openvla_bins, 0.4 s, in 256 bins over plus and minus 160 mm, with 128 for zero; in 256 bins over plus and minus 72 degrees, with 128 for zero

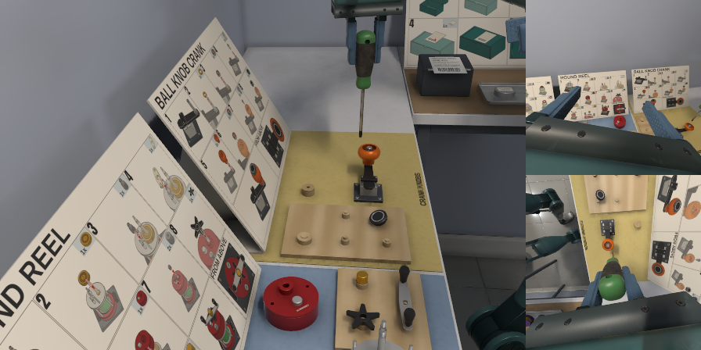R 176 -207 906, 5 85 52, -100 5 2, 32. L 219 -118 431, -92 10 38, 34 -29 89, 110. Camera 546, -5 -85 -52

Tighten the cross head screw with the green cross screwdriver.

132 132 124 128 128 128 65 128 128 128 128 128 128 255
